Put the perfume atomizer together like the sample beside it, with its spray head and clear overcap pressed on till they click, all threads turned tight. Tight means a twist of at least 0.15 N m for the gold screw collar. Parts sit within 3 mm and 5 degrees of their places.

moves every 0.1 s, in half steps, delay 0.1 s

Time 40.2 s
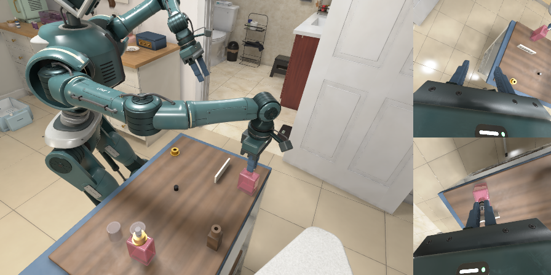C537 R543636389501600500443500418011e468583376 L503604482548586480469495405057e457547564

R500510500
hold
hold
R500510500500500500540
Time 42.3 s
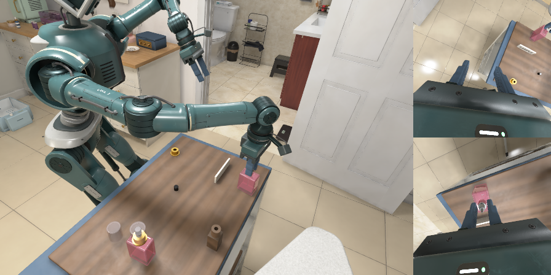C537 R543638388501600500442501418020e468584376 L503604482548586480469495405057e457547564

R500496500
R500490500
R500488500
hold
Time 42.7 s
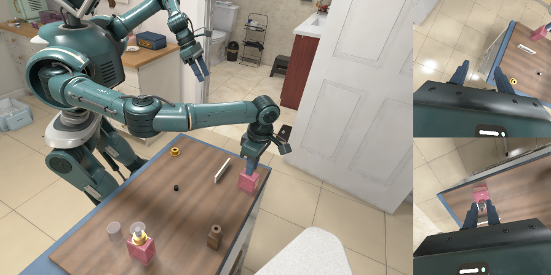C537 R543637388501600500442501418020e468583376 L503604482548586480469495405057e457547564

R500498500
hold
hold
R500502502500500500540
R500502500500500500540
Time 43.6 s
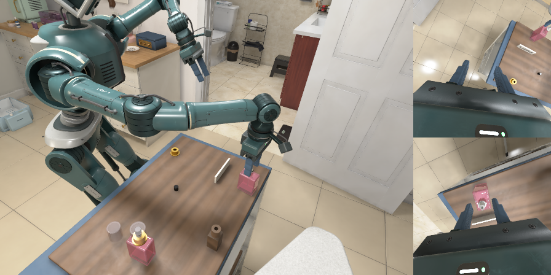C537 R543636389501600500442501418048e468583376 L503604482548586480469495405057e457547564

hold
hold
R500506500
R500520500
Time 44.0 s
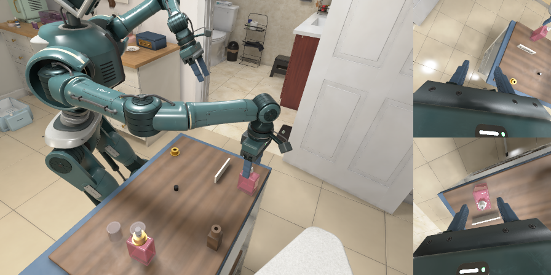C537 R543637389501600500442501418064e468583376 L503604482548586480469495405057e457547564

R500534500
R500542500
R500542500
R502534500
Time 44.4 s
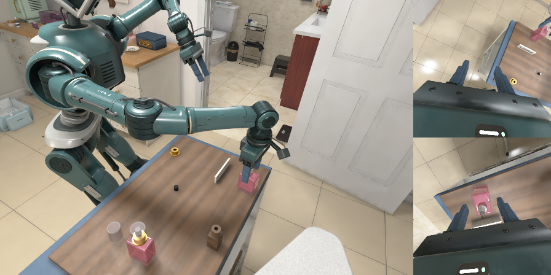C537 R543643389501600500442501418064e468586376 L503604482548586480469495405057e457547564

R500520500
R500508500
hold
R500500500500500500460
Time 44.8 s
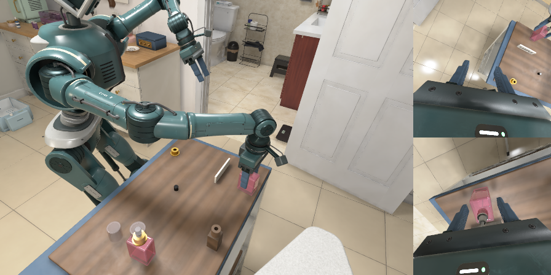C537 R543648389501600500442501418064e468588377 L503604482548586480469495405057e457547564

R500500500500500502460
R500500500500500502460
R500500500500500500500
R500500500500500498460
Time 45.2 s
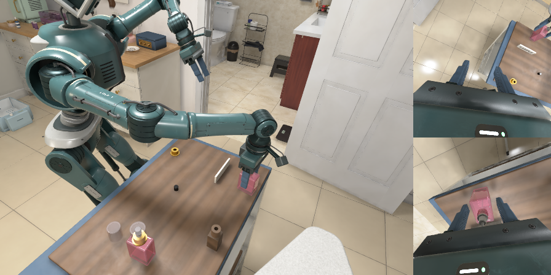C537 R543648389500600500442500418057e469588377 L503604482548586480469495405057e457547564

R500500498500500500460
R500500498500500500460
R500500500500500500490
R500500500500500500490
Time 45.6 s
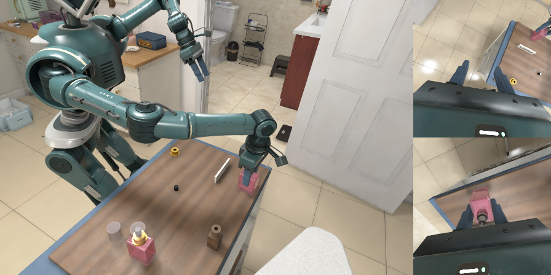C537 R543648389500600500442500418038e469588377 L503604482548586480469495405057e457547564

R500500500500500500490
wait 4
R500482500500504500500
R496462504500508500500
R483444517500512500500
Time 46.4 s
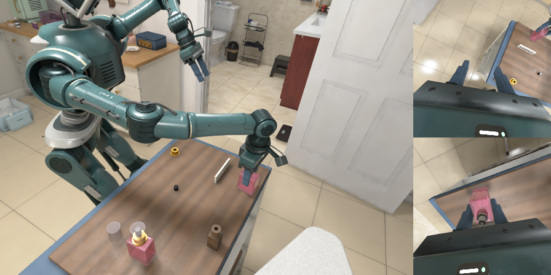C537 R543647389500600500442500419038e469588377 L503604482548586480469495405057e457547564

R467438533500516500500
R448456550500518500500
R435480565500518500500
R428494572500518502500
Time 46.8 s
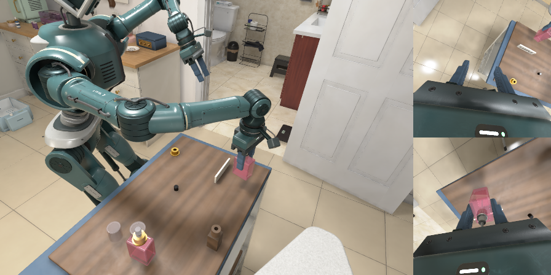C537 R534636398501600500431501427038e463583368 L503604482548586480469495405057e457547564

R427498570500518502500
R428502572500516500500
R431506570500516500500
R441526561500518502500
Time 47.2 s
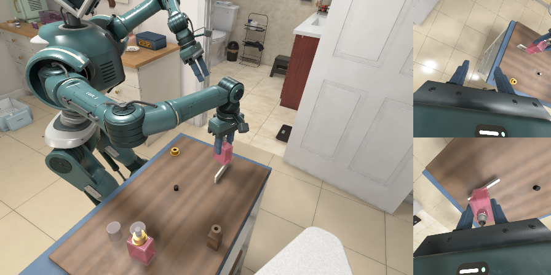C537 R520636411501600500423501436038e460583365 L503604482548586480469495405057e457547564

R456544546502518502500
R476544526502514500500
R491536509500508500500
R498520502
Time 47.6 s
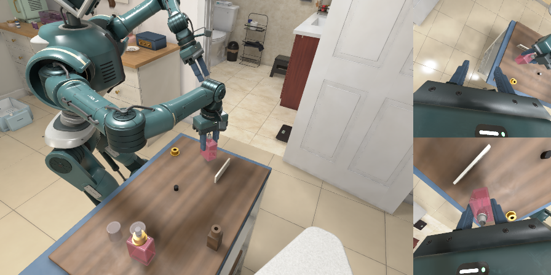C537 R510643421501600500416501446038e460587365 L503604482548586480469495405057e457547564

hold
hold
hold
R500504500
R500510500
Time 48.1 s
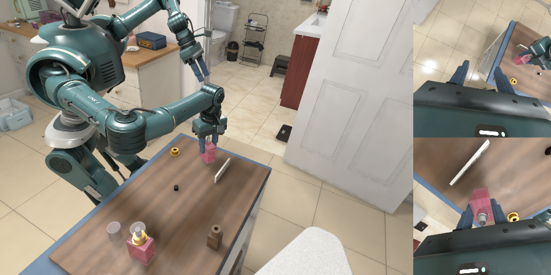C537 R510646422500600500415500447038e460588365 L503604482548586480469495405057e457547564

R500512500
R500512500
Re500498500
hold
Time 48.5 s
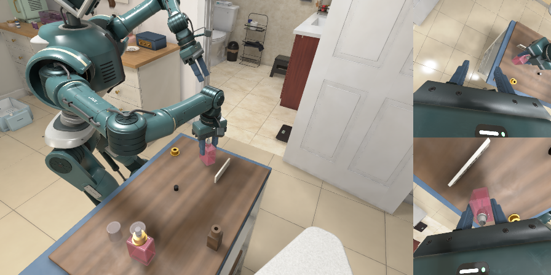C537 R510649422500600500415500447038e460588365 L503604482548586480469495405057e457546564

hold
hold
R500502500500502500520
hold
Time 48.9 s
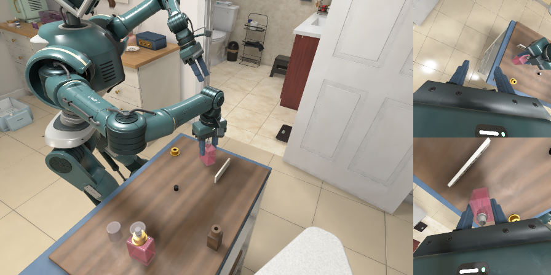C537 R510649422500600500415500447038e460588365 L503604482548586480469495405057e457546564

R500502500500500500500
hold
hold
hold
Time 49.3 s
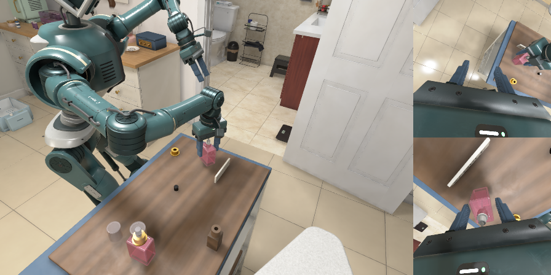C537 R510649422500600500415501447058e460588365 L503604482548586480469495405057e457546564

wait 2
R500482500500494500500
R500460500500486500500
R500434500500478500500
R496418500500470500492
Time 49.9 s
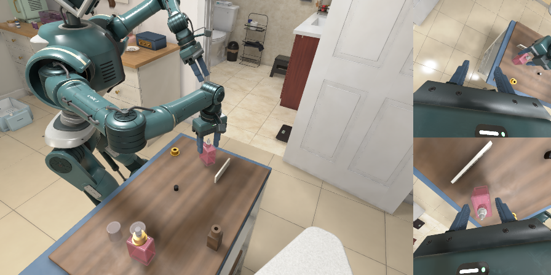C537 R510643422500600500419500441058e460587365 L503604482548586480469495405057e457546564

R482430505500468500500
R463454509500466500500
R439492515500466500500
R420522523500466500500e480502480
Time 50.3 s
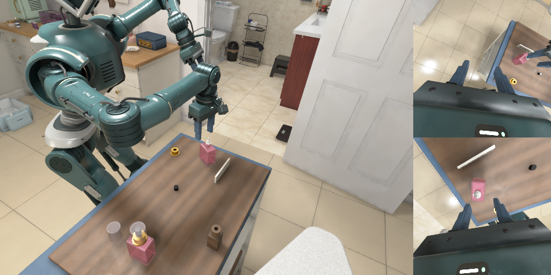C537 R504630423501600501437501423050e459581363 L503604482548586480469495405057e457546564

R410538525500464500500
R412542525500464500500
R429554520500466502500
R449562514500468502500
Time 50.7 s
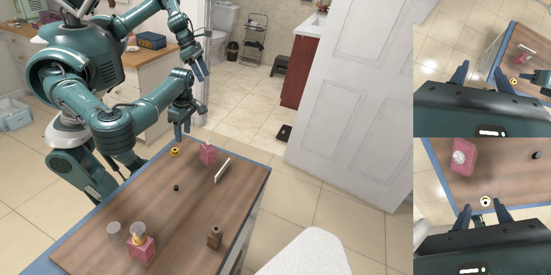C537 R484640429501600501462501407050e455585359 L503604482548586480469495405057e457547564

R473556508500476500500
R490540503500484500500
R498520500
R502506500500498500500
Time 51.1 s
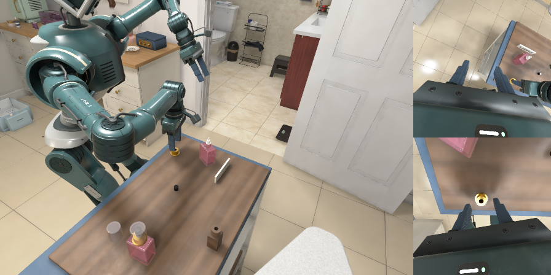C537 R480649430500600500475501403050e454588359 L503604482548586480469495405057e457547564

hold
hold
R498512504
R496524506
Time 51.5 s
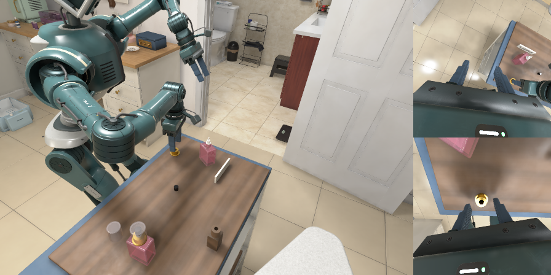C537 R480650430501600501475501403050e454589359 L503604482548586480469495405057e457547564

R496530504
R498530502
R500522502
R500514500
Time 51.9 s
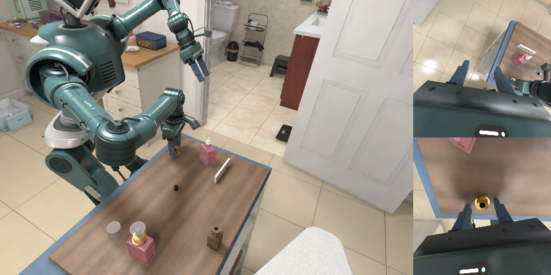C537 R480656431501600500475501403050e455592360 L503604482548586480469495405057e457547564

R500508500
hold
R500500500
hold
R500500500500500500460
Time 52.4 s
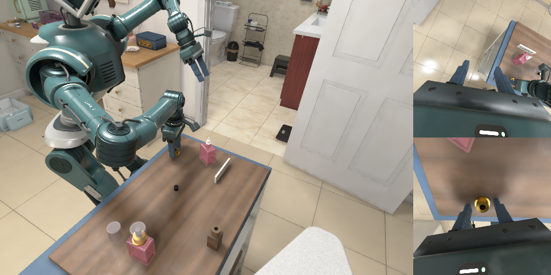C537 R479657431500600500475501403050e455593360 L503604482548586480469495405057e457547564

R500500500500500500460
R500500500500500500460
R500500500500500500464
hold
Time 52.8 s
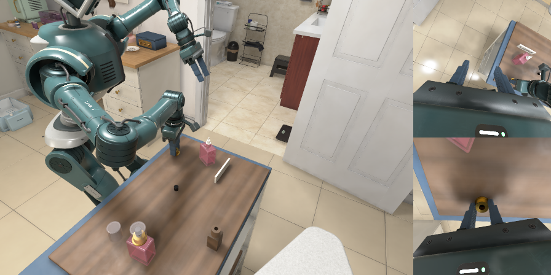C537 R479657431500600500475501403027e455593360 L503604482548586480469495405057e457547564

hold
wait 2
R500482500500492500500
R500460500500484500500 L502502498
R500436498500476500500 L509512489500504496500
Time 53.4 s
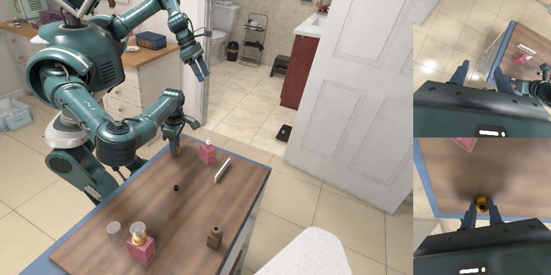C537 R479653431501600501481501402026e455591360 L503604482548586480469495405057e458547564

R502418498500470500500e500458496 L518526474499510492500
R512418495498464500500e502456498 L528542454497518488500
R523426492498462500500 L535556437495524484500
R539440489500464502500 L530562427495528482500
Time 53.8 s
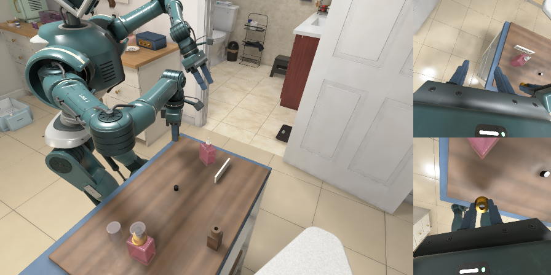C537 R481638430501600500504500400026e455584359 L508611474551582474460496409057e461550560

R557452483500464502500 L520564424493530483500
R572468478500464500500 L508564423493532485500e531548461
R582478475500464500500 L498562422493534485500e527546460
R584484475500464500500 L488560423493534487500
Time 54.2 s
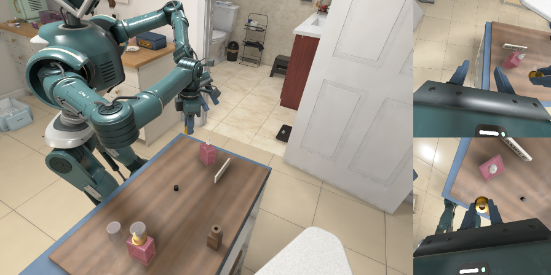C537 R497628426500600501534501406026e457580362 L511626455552573455437498422057e470563549

R580488475500466498500 L478558426491534489500
R555504484500472498500 L470554430491532489500
R527518492500480498500 L463550435493532491500
R510516497500490498500 L468538448496526494500
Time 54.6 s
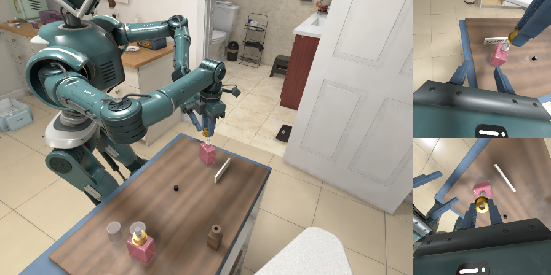C537 R509627422500600500552501414026e460580365 L506637441546566441421499438057e474573544

R502506500 L477526468496516496500
L489512485498508496500
hold
L500500500
